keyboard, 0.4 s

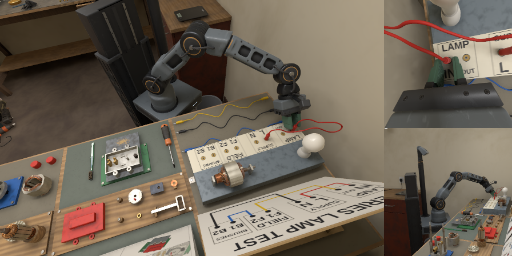R 336 569 398, 20 77 -61, -96 3 -28, 22. Base. Camera 643, -6 82 57, 100 8 0

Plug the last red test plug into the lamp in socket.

> r5 i1 j1
